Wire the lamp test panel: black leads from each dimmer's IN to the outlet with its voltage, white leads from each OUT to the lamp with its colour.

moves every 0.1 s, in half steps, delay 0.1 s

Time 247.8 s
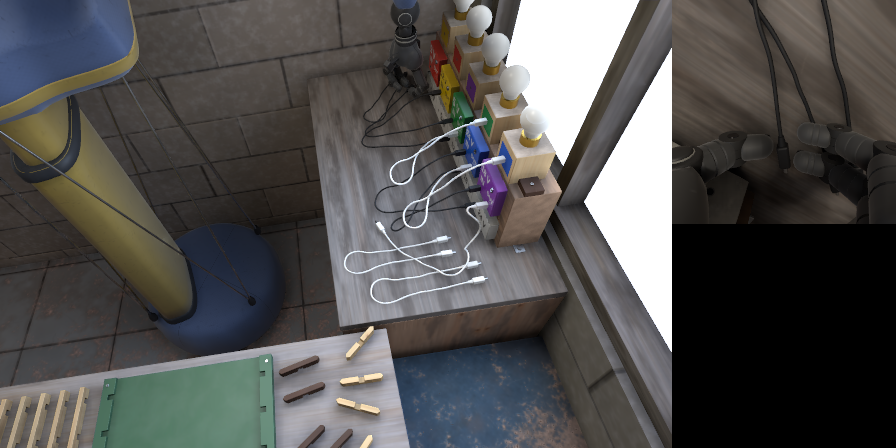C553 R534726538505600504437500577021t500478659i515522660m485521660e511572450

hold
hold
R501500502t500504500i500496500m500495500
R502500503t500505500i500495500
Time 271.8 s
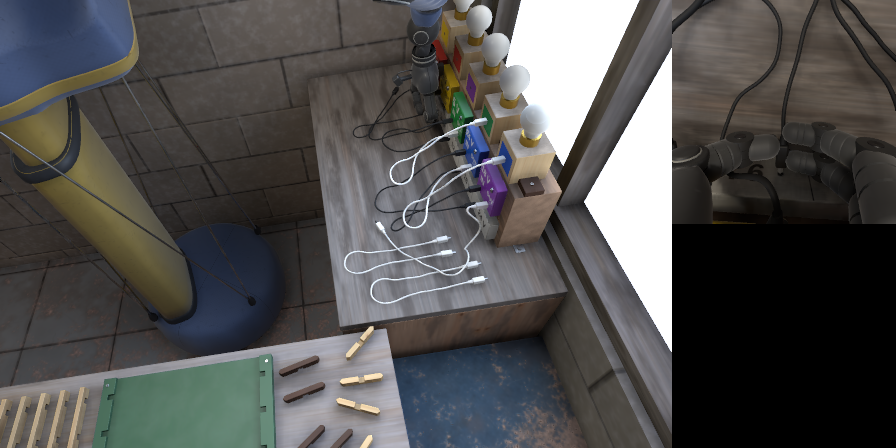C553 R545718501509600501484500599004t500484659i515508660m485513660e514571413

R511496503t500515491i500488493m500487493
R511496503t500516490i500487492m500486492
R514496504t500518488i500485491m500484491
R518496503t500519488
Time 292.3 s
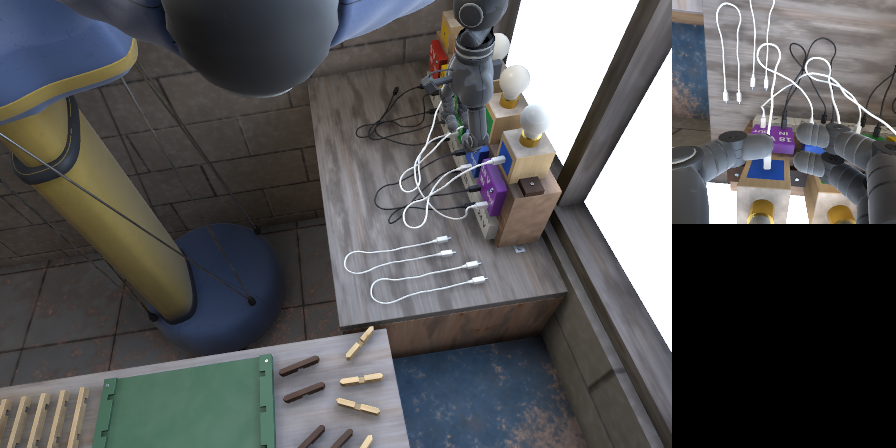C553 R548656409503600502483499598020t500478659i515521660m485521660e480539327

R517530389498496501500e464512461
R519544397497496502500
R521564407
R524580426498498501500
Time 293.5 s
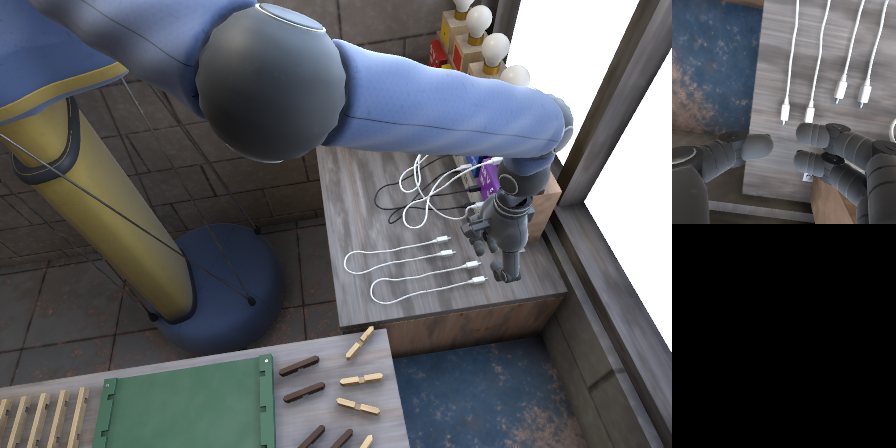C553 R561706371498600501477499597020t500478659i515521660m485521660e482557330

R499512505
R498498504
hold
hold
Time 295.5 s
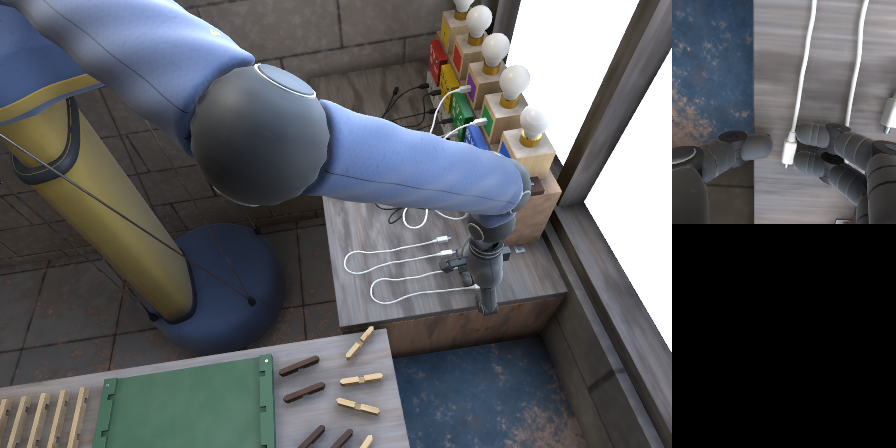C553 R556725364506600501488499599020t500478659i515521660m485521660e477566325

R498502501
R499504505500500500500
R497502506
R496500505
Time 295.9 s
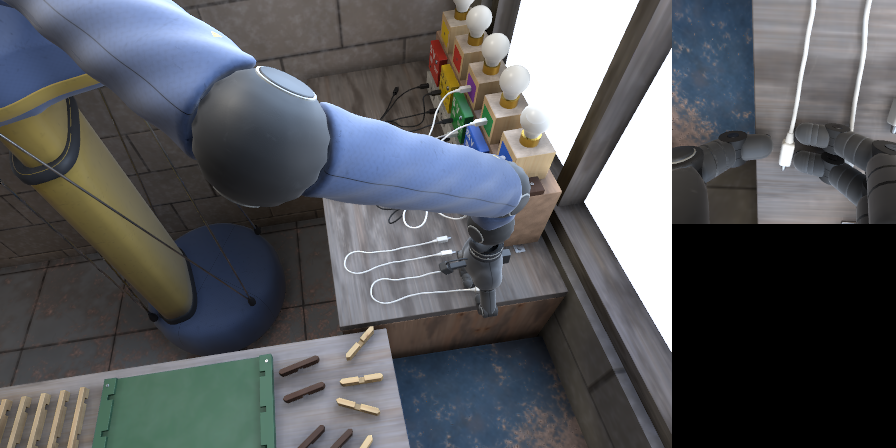C553 R556727364506600501489500599020t500478659i515519659m485521660e477567326

hold
Ri500502501
hold
Rt500504500i500497501m500496500
Rt500505500i500496501m500495500
R496498505m500495500
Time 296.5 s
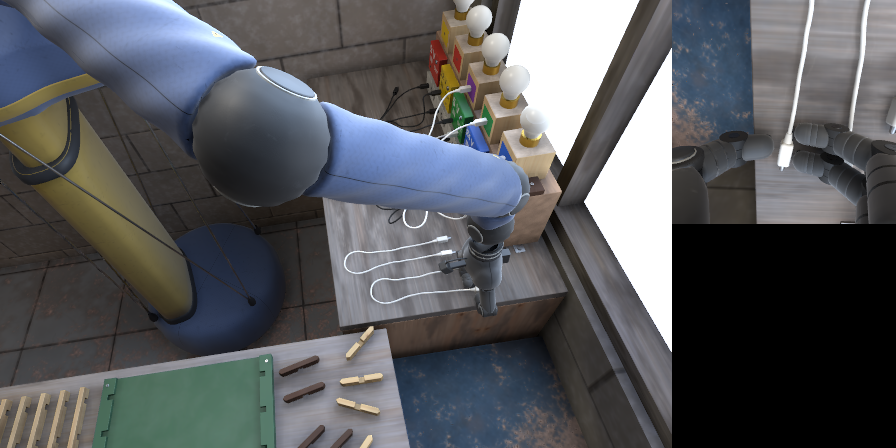C553 R556727365506600501489499599014t500481659i515518659m485518660e477567326

R496498505t500504500i500496501m500495500
R496498505t500503500i500496501m500495500
Rt500503500i500496501m500495500
Rt500498500i500496501m500500499
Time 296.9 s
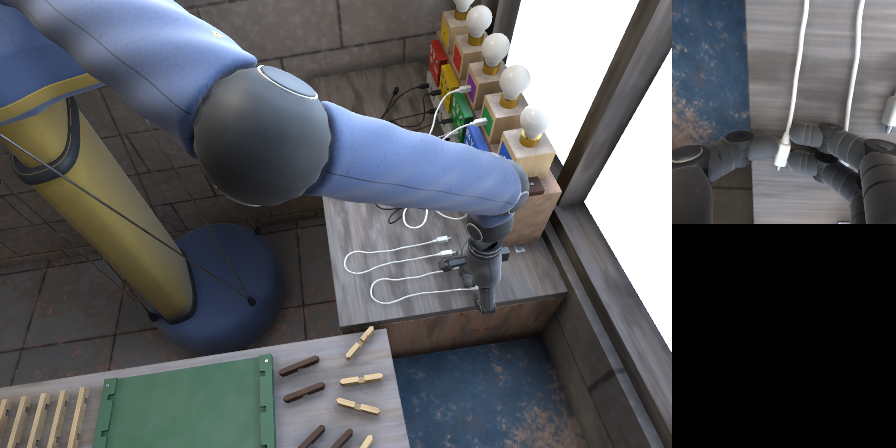C553 R556726365506600501489499599007t500484659i515513660m485514661e477567326

Rt500500499i500499500m500499499
R497500499t500507495i500495497m500493496
Rt500515492i500490495m500487494
Rt500519489i500486492m500484491
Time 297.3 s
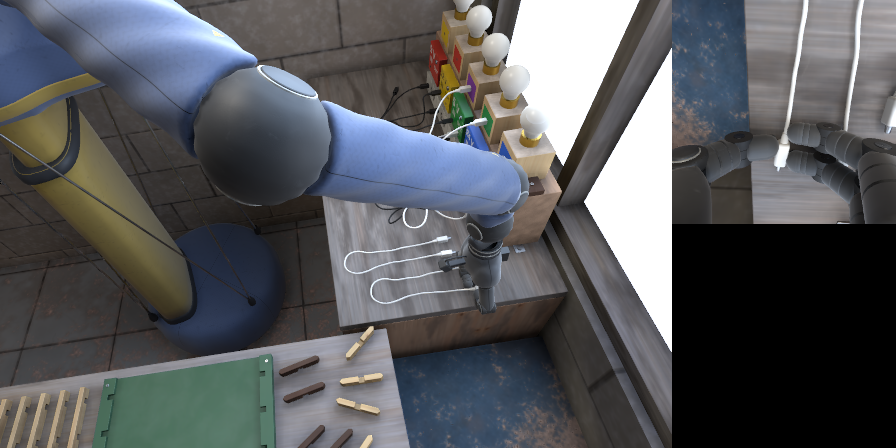C553 R556727365506600501489499599006t500484658i515512659m485513660e477567326

Ri500487493
Ri500487493
hold
Rm500484491
hold
R497496502
R496484500e505494504
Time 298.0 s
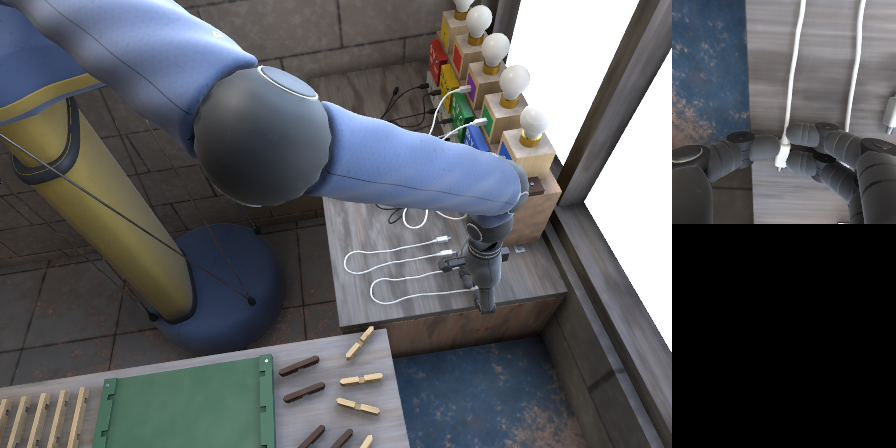C553 R556727365506600501489500599004t500485658i515511659m485513660e477567326

R494468501
R492438502
R486414504
R483390503
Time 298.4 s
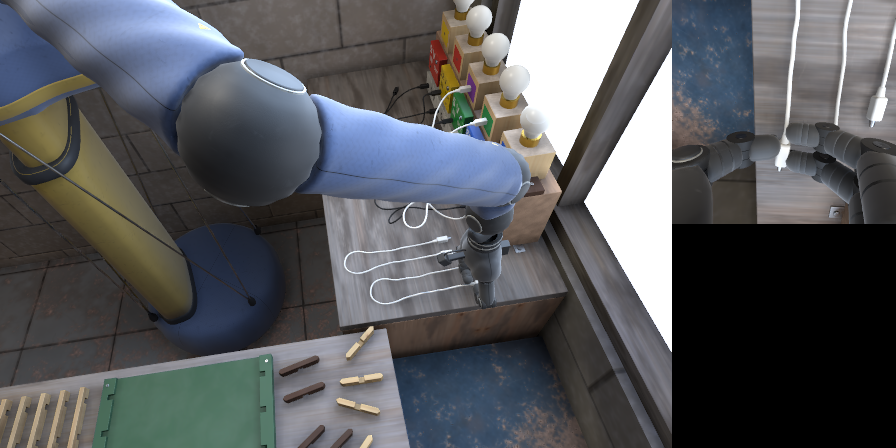C553 R555715365507600501489500599004t500485658i515511659m485513660e474561321

R479378503
R475374505501500502500e465456463
R475374505e460458463
R473374506504498500500e460464463
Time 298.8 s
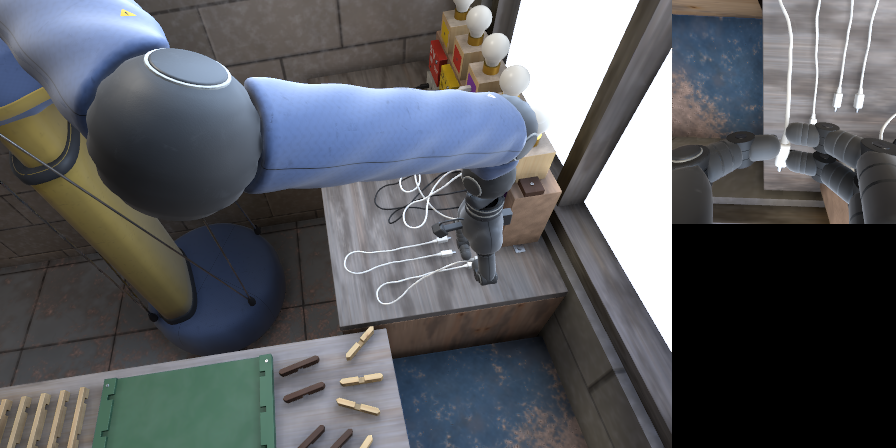C553 R551693366507600501489499599004t500485658i515511659m485513660e466553314

R472374504509498499500
R471374503516498500500
R469372502521498500500
R465374504526498497500
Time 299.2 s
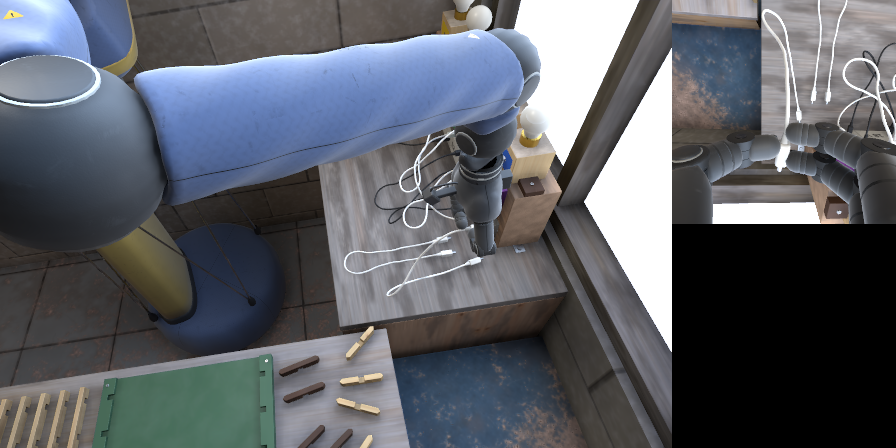C553 R544663367509599512487490599004t500485658i515511659m485513660e449546300

R464374505532498495500
R461374504534498494500
R457376506534498494500
R456380507532498495500
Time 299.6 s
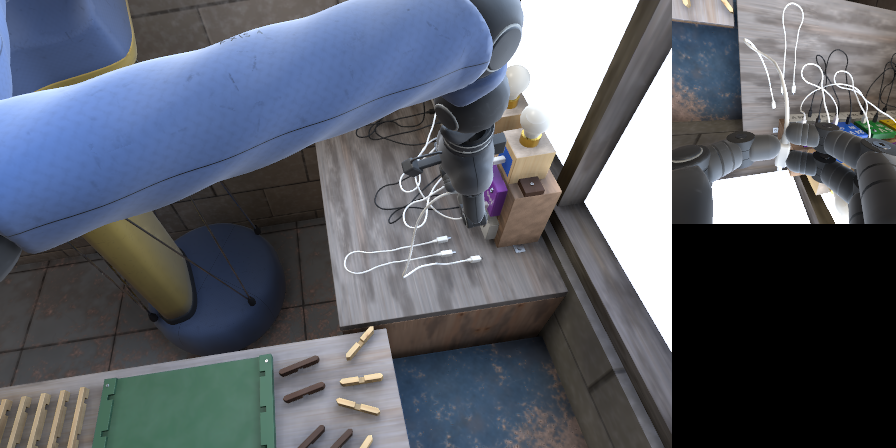C553 R537640368514594531485471595004t500485658i515511659m485513660e433545292

R452382509529496497500e428516475
R452384516521496497500
R444376527518496499500
R441388541
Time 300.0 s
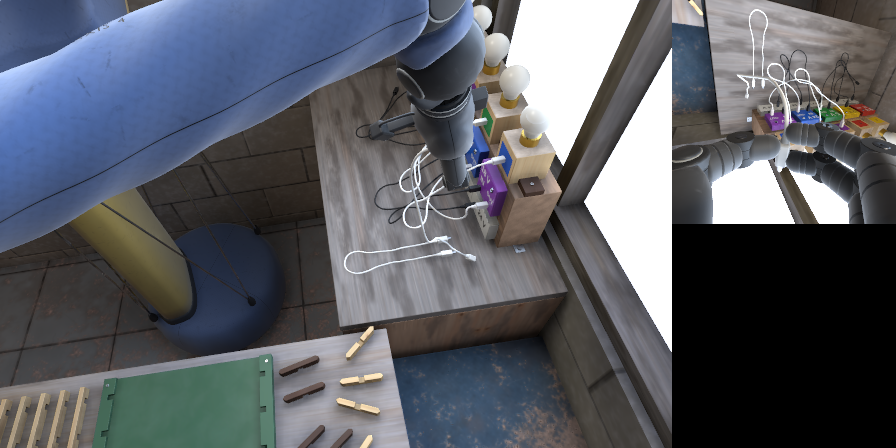C553 R526613371516587547482455588004t500485658i515511659m485513660e414548285

R444402560505498501500
R447422581503498501500
R452444597e525500507
R458466612501496502500
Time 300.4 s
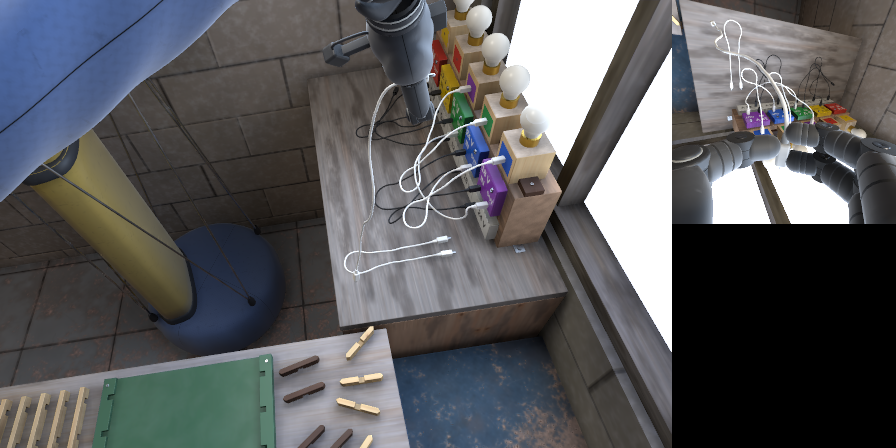C553 R515597387516586549482454587004t500485658i515511659m485513660e415548286

R464480622
R469492626503496501500
R471496625
R473496626502498499500
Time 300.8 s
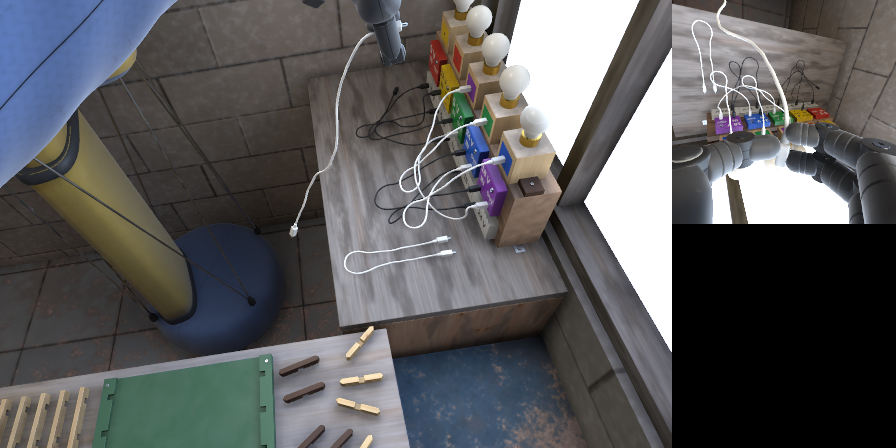C553 R509595412515586549480454587004t500485658i515511659m485513660e428544290

R476498627502498499500
R478500630
R480504629502498499500e587470551
R483510627e590470557
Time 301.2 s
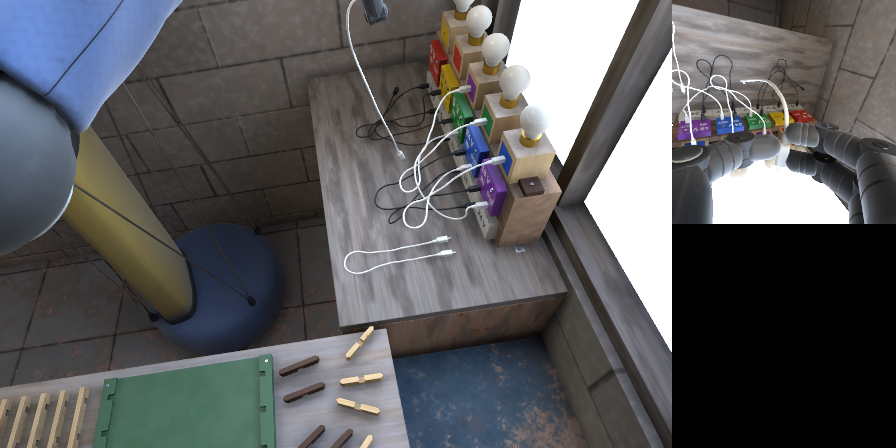C553 R506595436515586549479454586004t500485658i515511659m485513660e443539297

R485516626502498499500
R486534621
R491548616502498499500
R495562607e580504579
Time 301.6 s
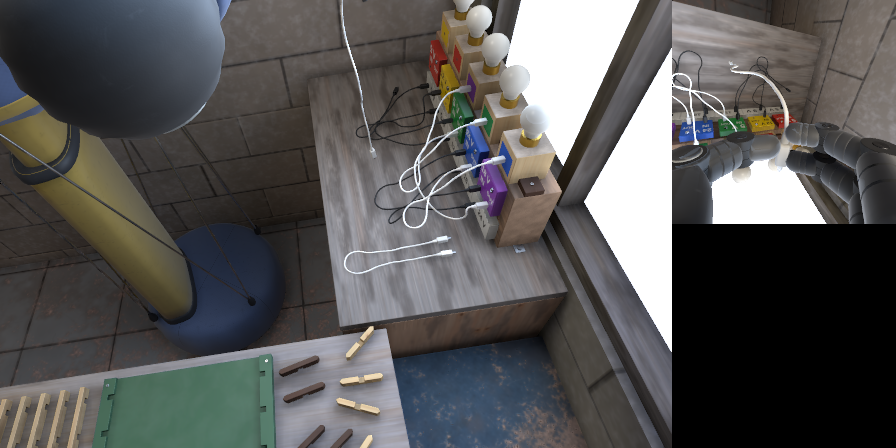C553 R503603465515586549478454586004t500485658i515511659m485513660e471533318

R498574598499498498500e576512576
R501584587496498500500e575518586
R505594580491500501500e575520595
R511602575484500500500
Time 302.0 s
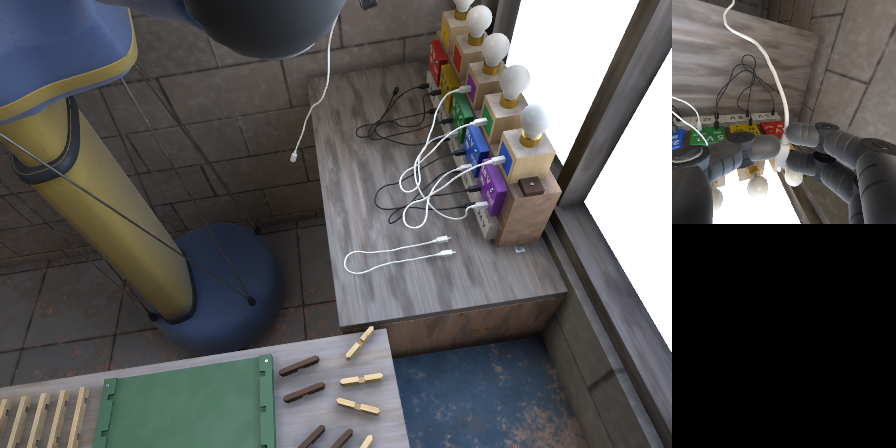C553 R504618482513587547477457587004t500485658i515511659m485513660e485534332

R514606568479500500500
R514606561473502502500
R515606554470502501500e567522644
R517608550468500500500e559522646
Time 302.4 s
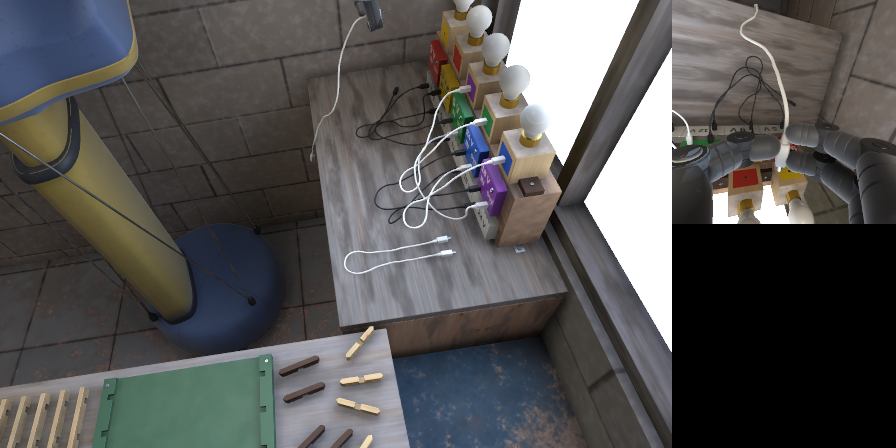C553 R508641496512594532478471593004t500485658i515511659m485513660e502539359

R521610548468500500500e549534649
R522610547472502500500
R522618543475502501500e525552628
R532610539481500499500e515550607
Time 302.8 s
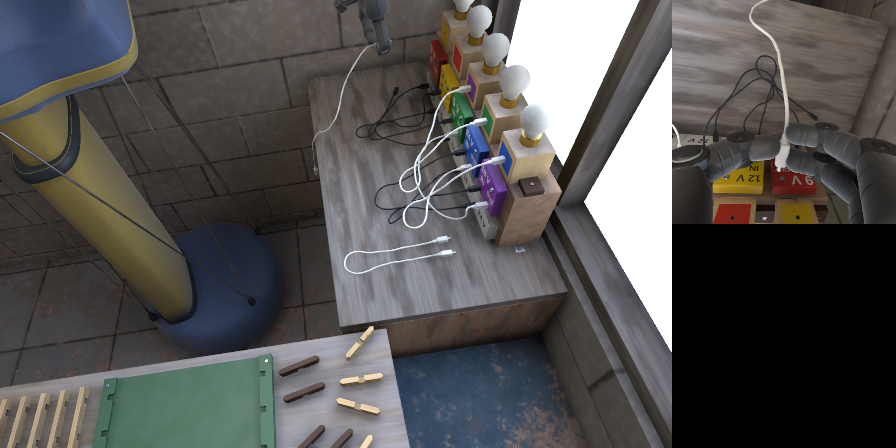C553 R513666505510599511478491597004t500485658i515511659m485513660e513546391

R539608535486500499500e507558593
R547604530e501560566
R560594528496500498500
R567578519
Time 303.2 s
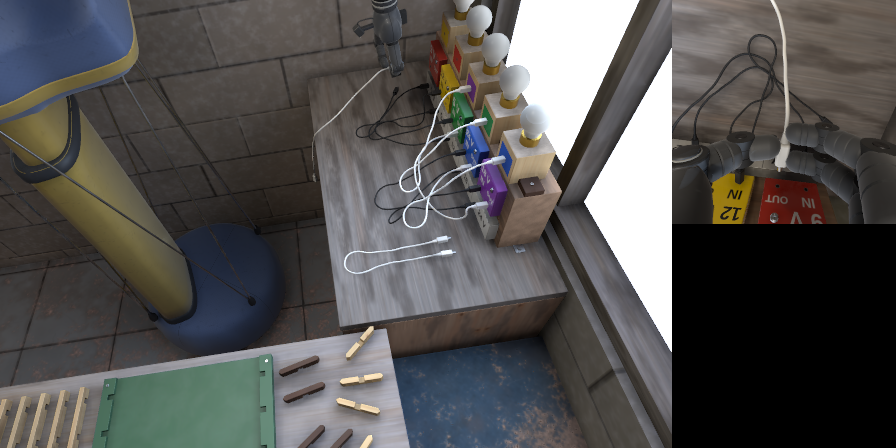C553 R522689512509600502478500598004t500485658i515511659m485513660e515557411

R566556515
R559532510
R548518507
R534506506
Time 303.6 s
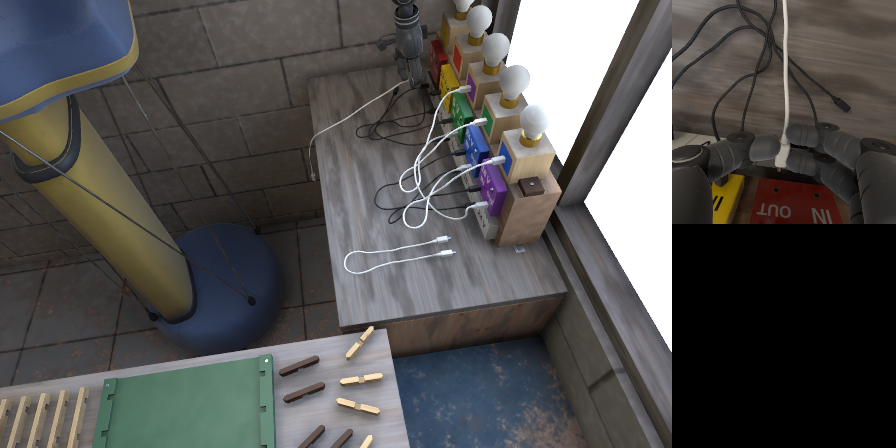C553 R537701516509600501478501598004t500485658i515511659m485513660e515566419

R519500505
R508496502
R501496502
hold
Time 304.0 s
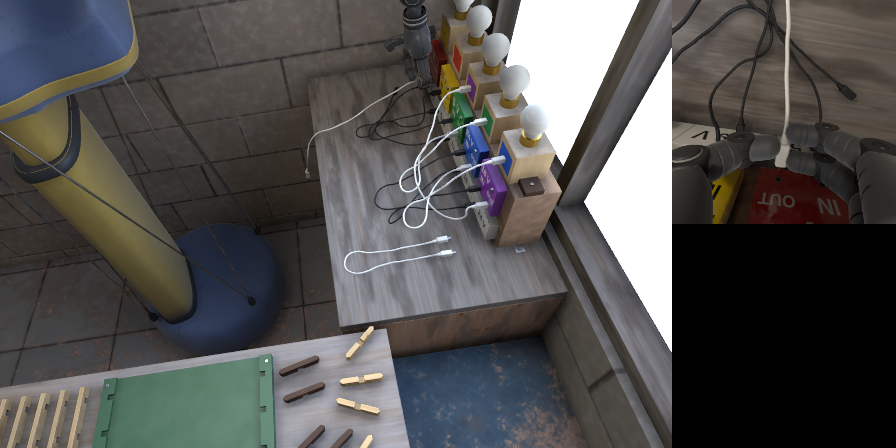C553 R540702516510599501478501598004t500485658i515511659m485513660e515566420

hold
hold
hold
hold
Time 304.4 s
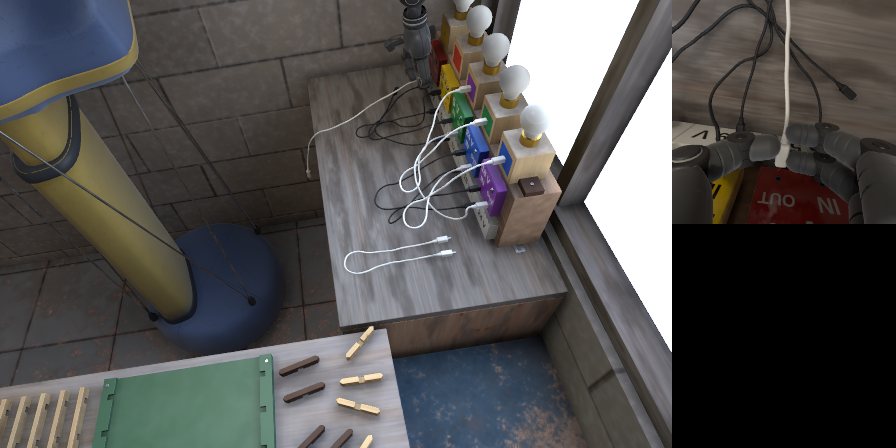C553 R540702516510599502478501598004t500485658i515511659m485513660e515566420

hold
hold
hold
hold
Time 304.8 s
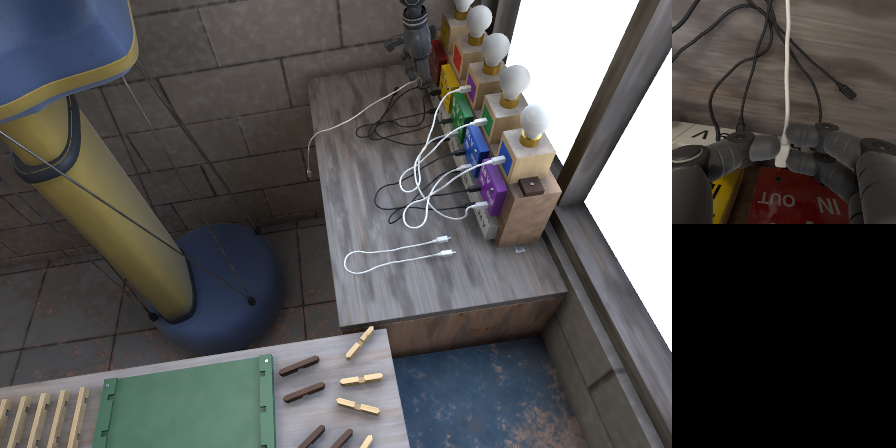C553 R540702516510599502478501598004t500485658i515511659m485513660e515566420

R503498501500500504500
R506498503500500507500
R508498502499500510500e500502521
R508498502499500510500
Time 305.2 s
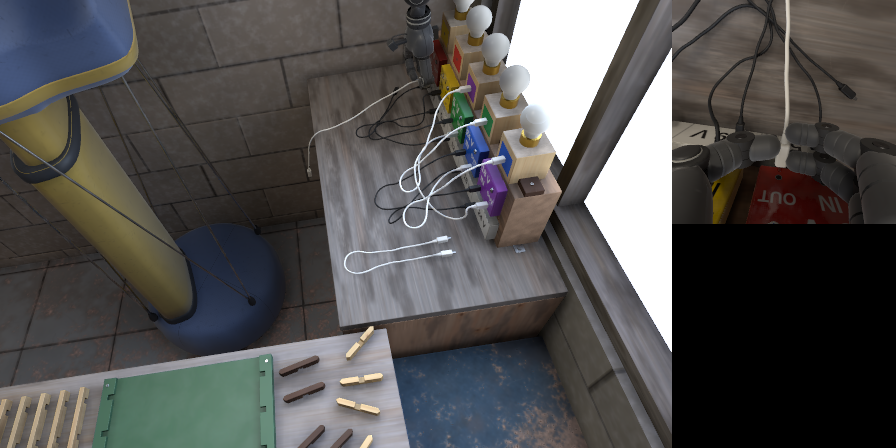C553 R541702516505600501478500598004t500485658i515510659m485513660e515566422

R510498501499500505500
R508498502
R508496502
R507496500
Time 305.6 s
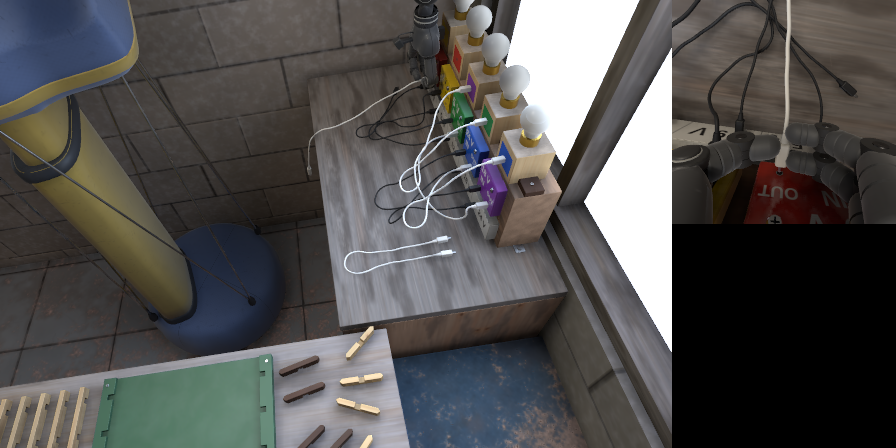C553 R543702517502600501478500598004t500485658i515510659m485513660e515566423

hold
R505498501
hold
hold
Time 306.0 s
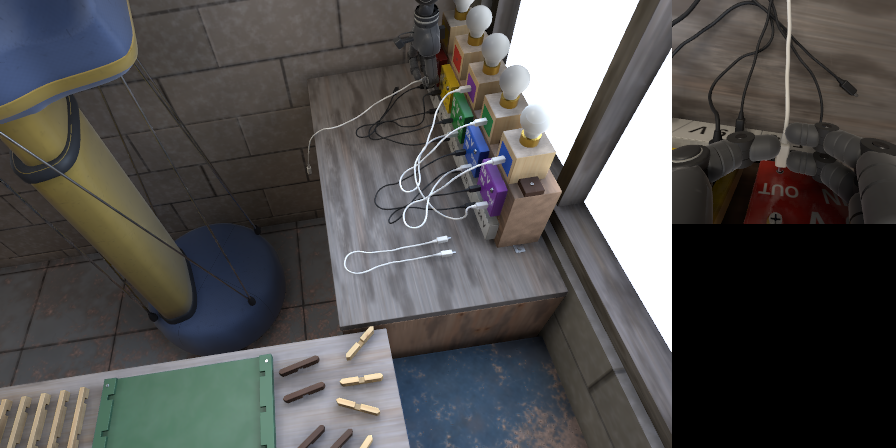C553 R543702517503600501478500598004t500485658i515510659m485513660e515566423

hold
R508496502
R513494502
hold
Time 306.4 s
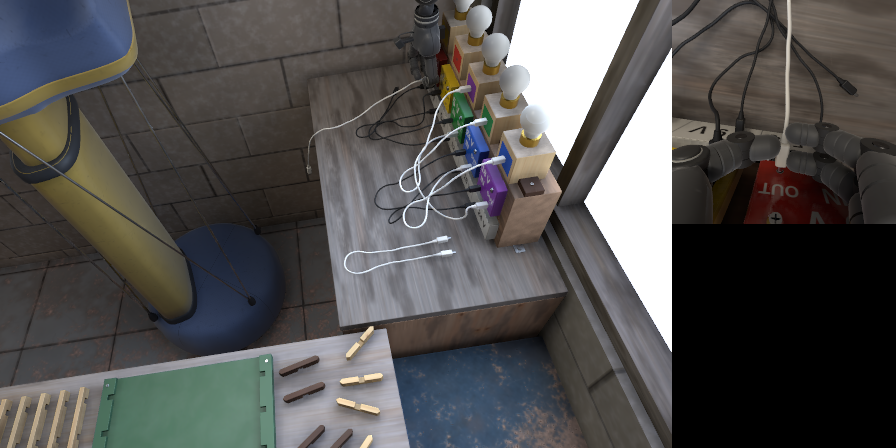C553 R544702517503600501478500598004t500485658i515510659m485513660e515566423

hold
hold
hold
hold
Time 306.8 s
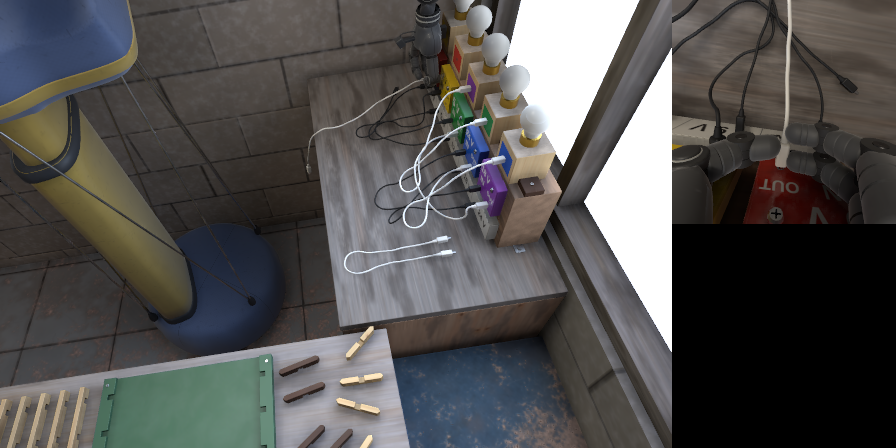C553 R544702517503600501478500597004t500485658i515510659m485513660e515566424

R510496501
R515496503
R518496503
R515496503
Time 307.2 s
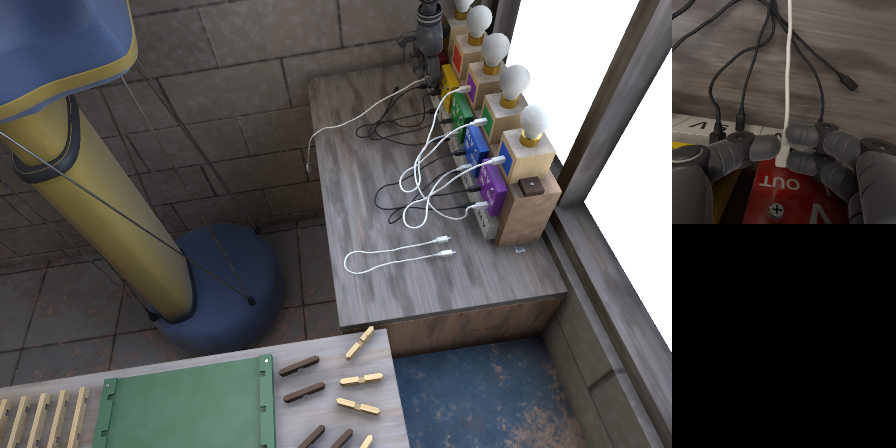C553 R545702517503600501478500597004t500485658i515510659m485513660e515566424

hold
R514496501
hold
hold
R517494502500500507500
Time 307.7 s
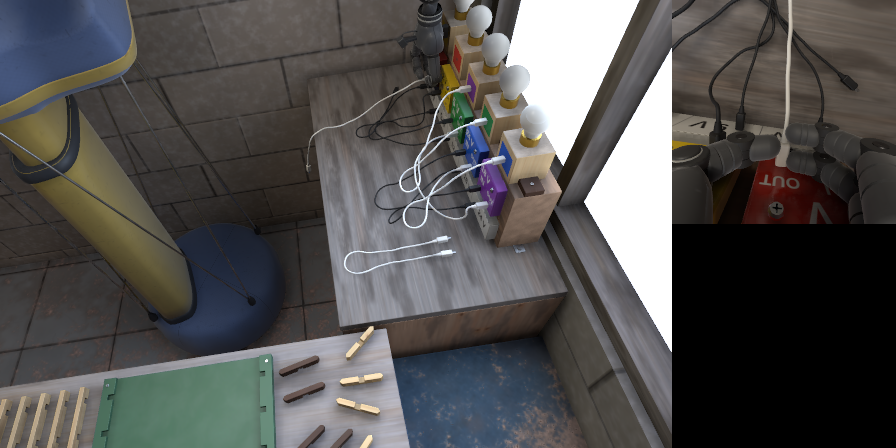C553 R545702517503600501478500597004t500485658i515510658m485513660e515566424

R517492502498500513500
R517494502499500505500
R515496503500500493500
R514498501503502485500
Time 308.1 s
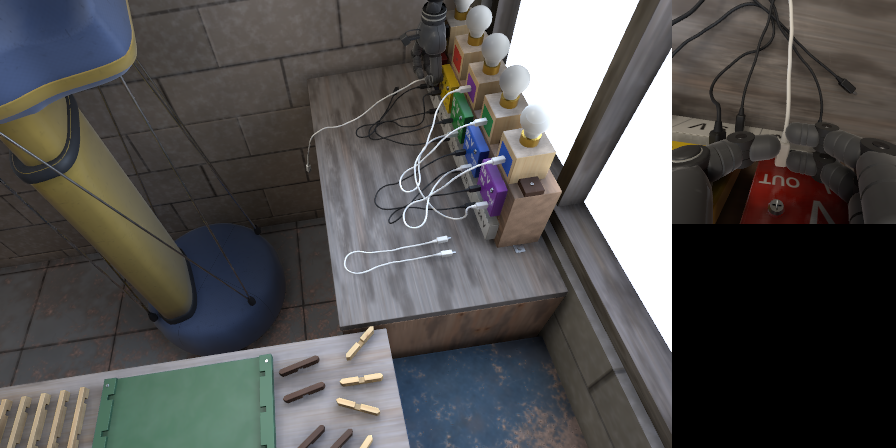C553 R545702517498600500477500597004t500485659i515511659m485513660e514566425

R514498501502502483500
R516498500500500493500
R517496502499500505500
R517496502500500507500
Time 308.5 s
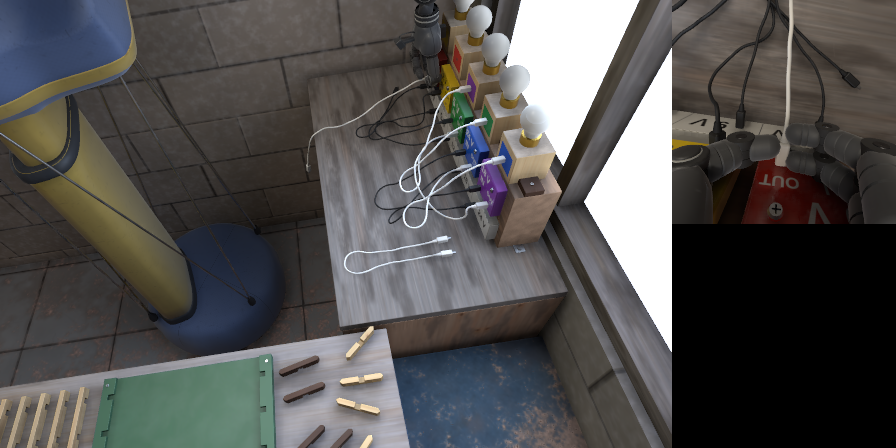C553 R545702517506600501477500597004t500485659i515511658m485513660e515566424

hold
hold
R498498501
hold
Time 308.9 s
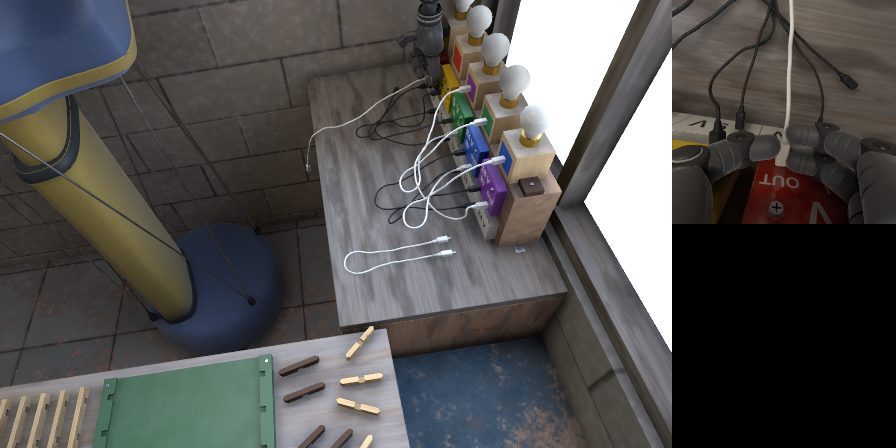C553 R545702517503600501477500597004t500485659i515511658m485513660e515567424

hold
hold
R496496500
hold
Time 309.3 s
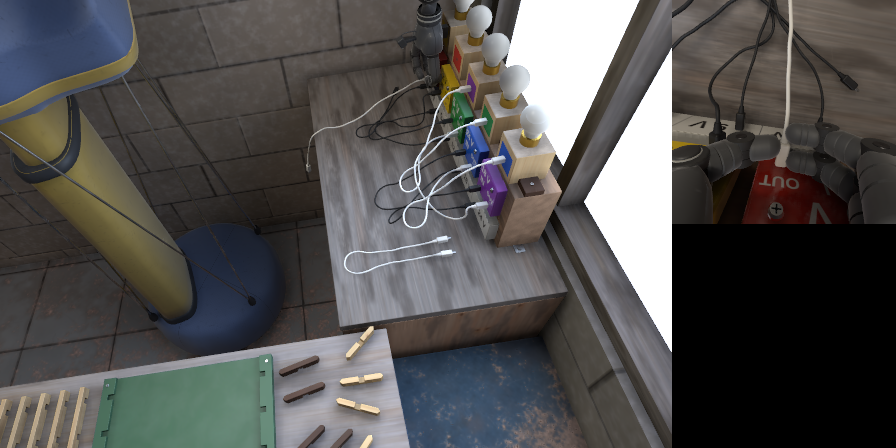C553 R545702517503600501478500597004t500485659i515511658m485513660e515566423

hold
R497496502
hold
Rt500512492i500493496m500489494
Rt500502497i500502500m500499498
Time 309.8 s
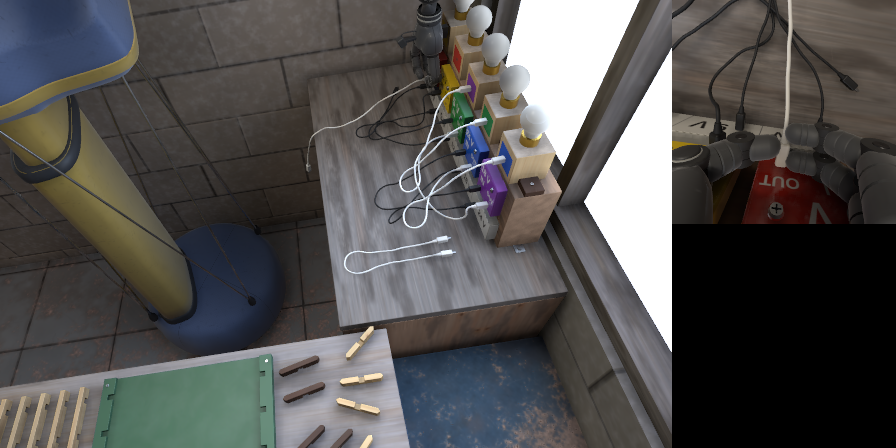C553 R545702517503600501478500597004t500485659i515510658m485513660e515566423

Rt500496500i500507502m500505500
Rt500495500i500508502m500506500
Ri500508502m500505500
Ri500503501
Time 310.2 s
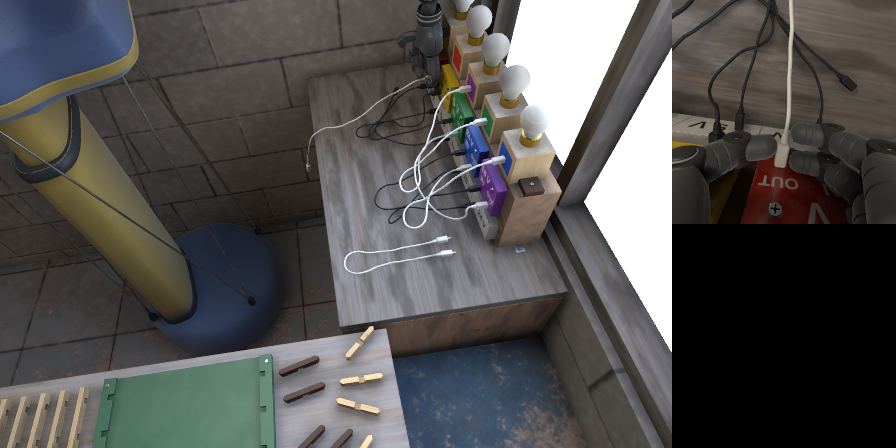C553 R545701517503600501477500597015t500480659i515518660m485518660e515566423

Rm500501500
Rt500501500m500499500
R504498500t500501500m500499500
R506496499
R497494499
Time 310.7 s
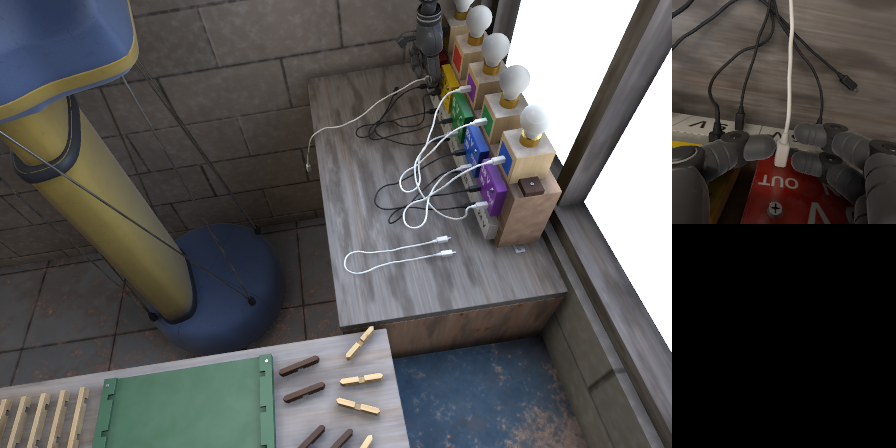C553 R546702517503600501477500597016t500480658i515519660m485518660e515566423

R486488499
R479474500
R475460505
R464448521499492503500
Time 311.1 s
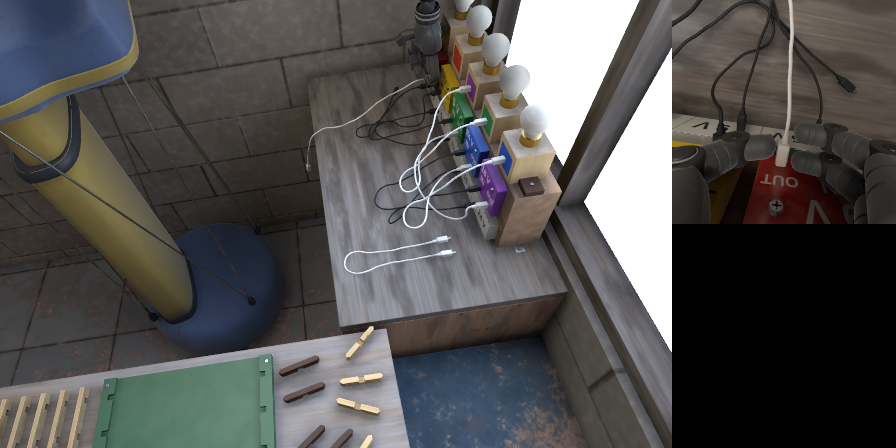C553 R544699517503600501477500597015t500481658i515519660m485518660e515565422

R449448536499480503500
R445470552498460501500e501476541
R450496557498440501500e499484558
R457514554499426503500e497492564
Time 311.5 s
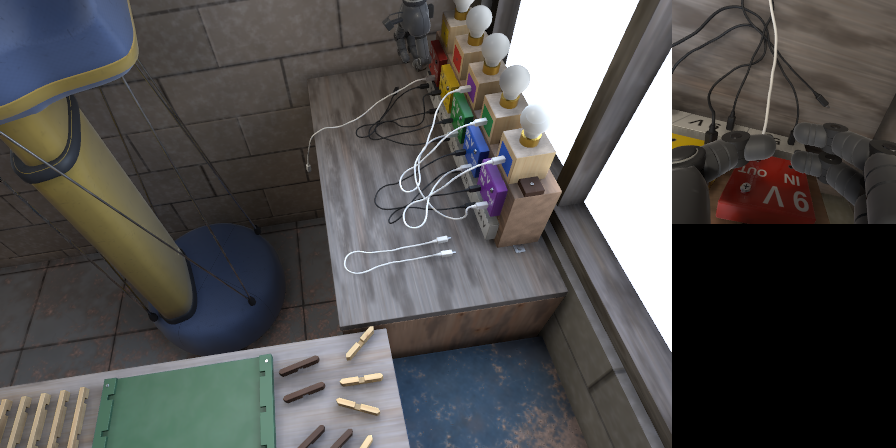C553 R533690525502600501457500590015t500481658i515518660m485518660e515559429

R464526546499420503500
R472536535498416501500
R475544528498418501500
R478554522498426501500e489514550
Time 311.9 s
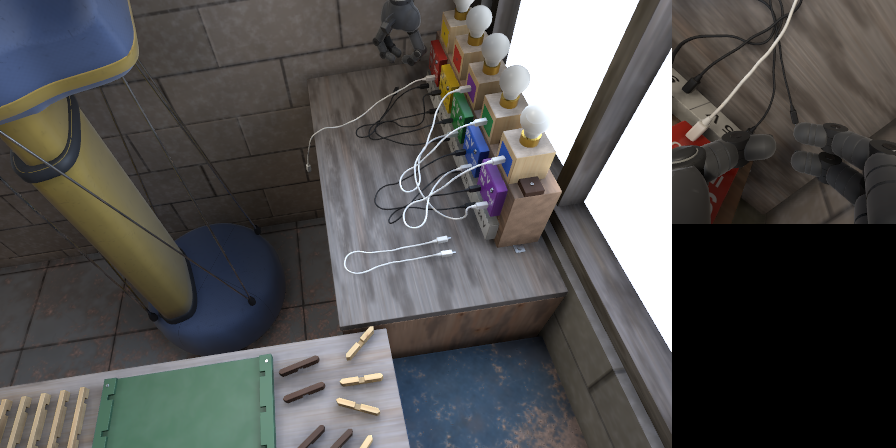C553 R527696533500600501418500557015t500481658i515518660m485518660e515558438

R479560516500438500500e489520550
R485552511500458500500
R488538507500478500500
R494518501502492499500
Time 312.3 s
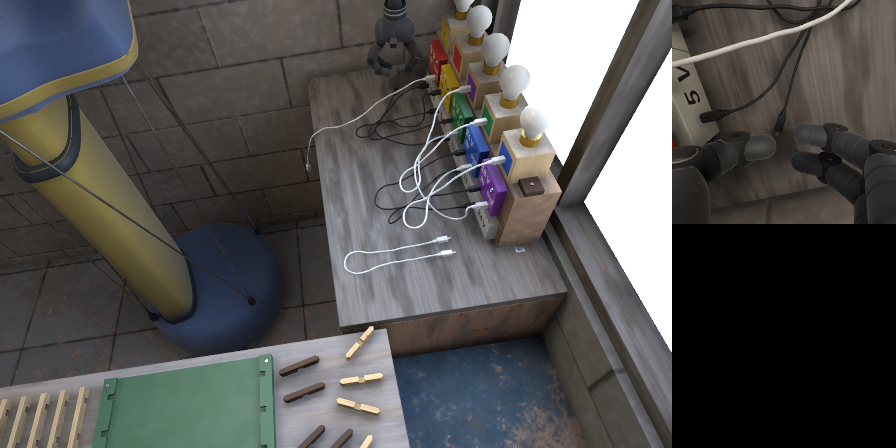C553 R524709537499600500401499514015t500481658i515519660m485518660e513561448

hold
hold
hold
R500512500502496499500t500497500i500502500m500502500
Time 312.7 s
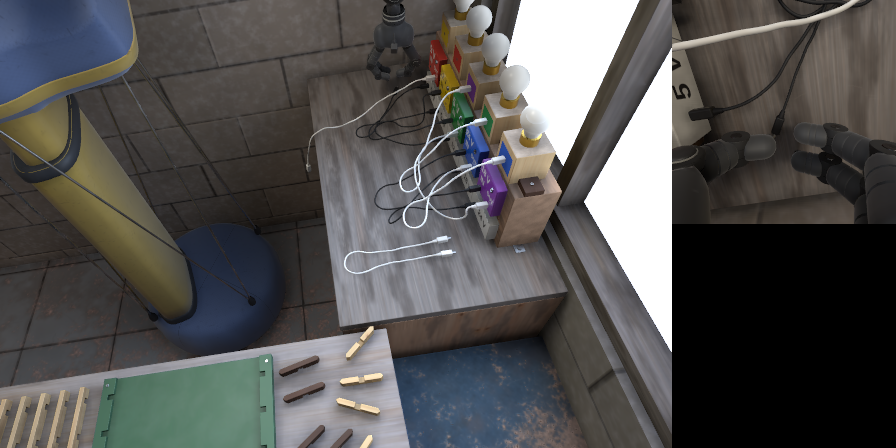C553 R523711537499600501401499510015t500481658i515518660m485518660e512562448

R503528498504492500500
R506542494509490499500m500502500
R507546492509490499500
R501544495506494499500
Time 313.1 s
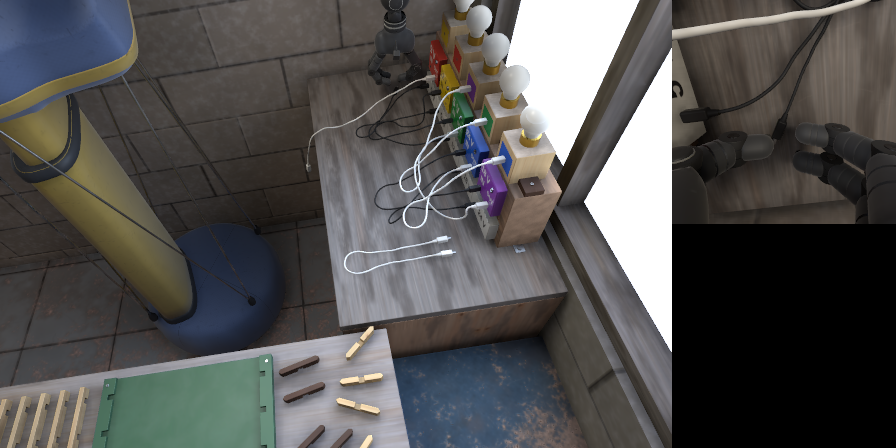C553 R524718537499600505400499505020t500478659i515520660m485520660e512568445

R500534500
R497522502
R496514500
R490504503502504499500
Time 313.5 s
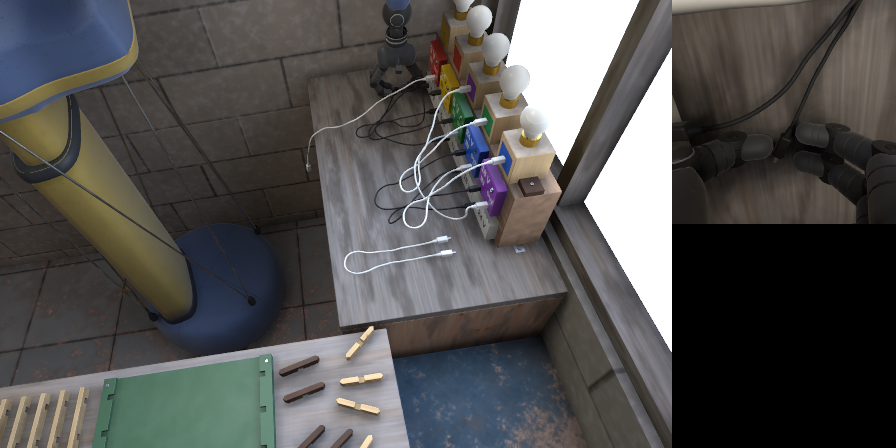C553 R525725536499600506400499503020t500478658i515520660m485520660e511572446

R484500504502508499500
R476498507500510500500e498506508
R473498509500512500500
R474496510500512500500
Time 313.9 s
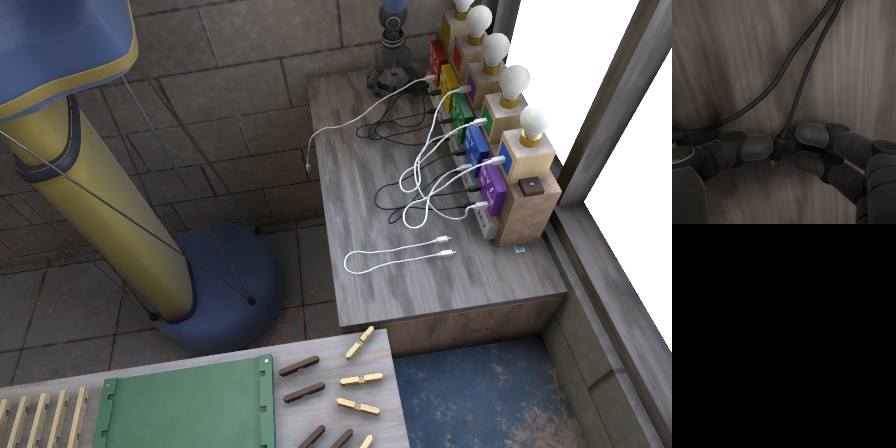C553 R521726537500600507400499509020t500478658i515520660m485520660e511573446

R480498505500510500500
R490498499
R498500492
R501500495
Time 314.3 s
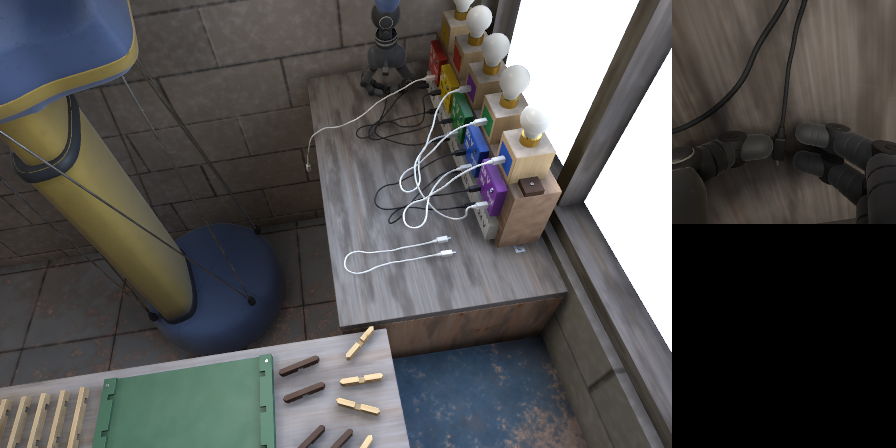C553 R518726538500600507401499514020t500478658i515520660m485520660e511574444

R499502498
hold
hold
hold
R498494501499496498500
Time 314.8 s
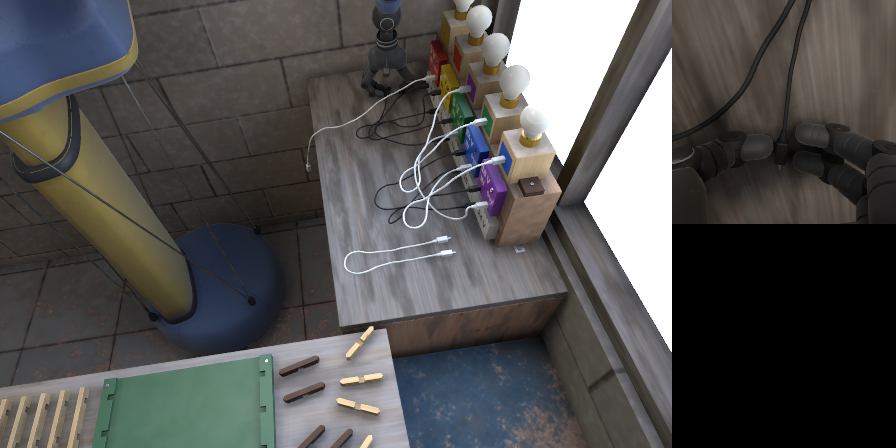C553 R519726537500600507401499514020t500478658i515520660m485520660e511574444

R499490498499492498500i500501501
R501492497500482500500
R502496496500476500500
R502500499500482500500
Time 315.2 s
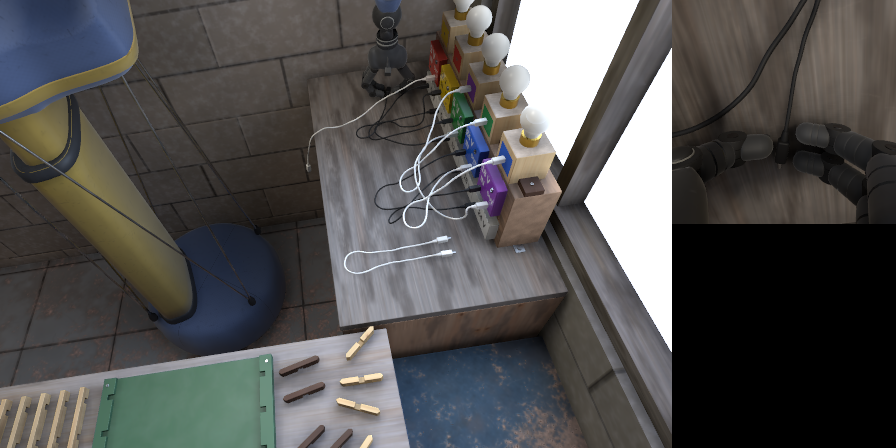C553 R519726537500600507400499508020t500478658i515521660m485520660e511573445

R500504500500492500500
R498504501
hold
hold
